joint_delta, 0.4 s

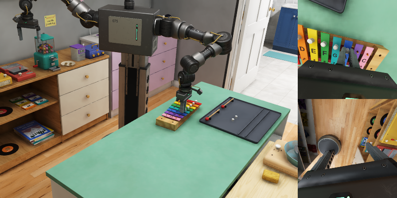R joints -2 128 1 118 -69 32 124, 350 -528 1146, 0 0 -100, 0 -100 0, 110. L joints 89 67 -115 119 -67 -12 32, 378 433 846, 0 0 -100, 96 -29 0, 13. Torso joints 755. Base. Camera 1978 585 1688, -88 -19 -44, -24 97 5

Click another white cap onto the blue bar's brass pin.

R496502504500501501503500 L479495497482521491484487 B500500500
